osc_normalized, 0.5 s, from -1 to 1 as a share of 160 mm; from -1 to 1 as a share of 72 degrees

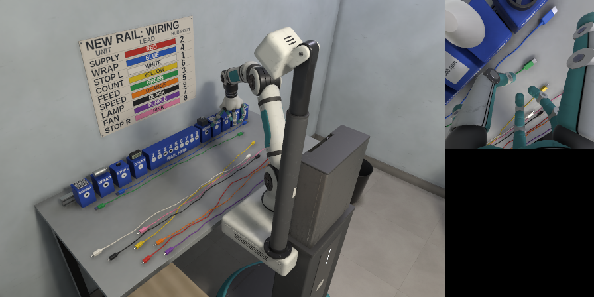R 587 -322 103, -1 -14 -99, -99 11 0, 33, tips 0 -24 147, 113 -37 129, 14 20 147, -14 20 147, -113 -37 129. Base. Camera -408 811 969, 57 -60 -57, -72 -69 1

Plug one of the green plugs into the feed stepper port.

[-0.031, -0.066, -0.057, -0.001, 0.000, 0.014, 0.65, 0.000, 0.023, -0.012, -0.005, 0.004, 0.008, -0.013, -0.018, -0.008, 0.013, -0.018, -0.008, 0.003, 0.004, 0.008, 0.000, 0.000, 0.000]
